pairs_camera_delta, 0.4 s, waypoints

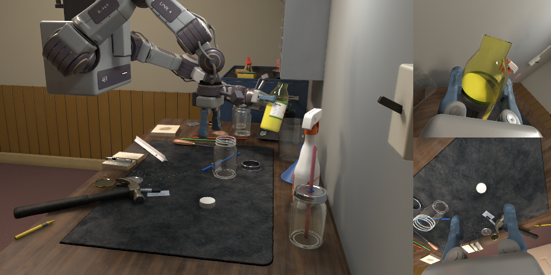R 8 -20 992, -2 96 28, -42 25 -87, 72. L 247 -122 1309, 71 21 -68, -65 -17 -74, 67. Base. Camera 483, 1 -96 -28

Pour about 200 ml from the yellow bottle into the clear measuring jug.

R: position x=-2 y=+69 z=+22 rotation rx=-0.2 ry=+0.0 rz=-0.2 | L: position x=+13 y=+13 z=+19 rotation rx=-13.1 ry=-4.3 rz=+12.5 grip=-9 | base forward=+0 left=+0 turn_left=+0.0
